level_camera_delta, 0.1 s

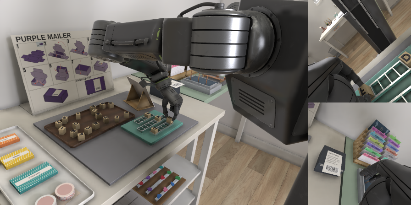R 252 224 964, 0 100 0, -37 0 93, 81, tips 13 -10 103, 18 89 104, 3 90 105, -11 90 102, -24 88 86. L 99 423 764, 2 100 1, -79 1 61, 8, tips 14 -25 104, 13 -53 105, 6 -38 53, -9 -36 47, -18 -35 42. Base. Camera 1275, 4 43 90, 100 -9 0

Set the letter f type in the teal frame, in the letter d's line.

R500500500 L500508500500500500492t501489497i501511497m500500501r500500500l500500500 B500500500
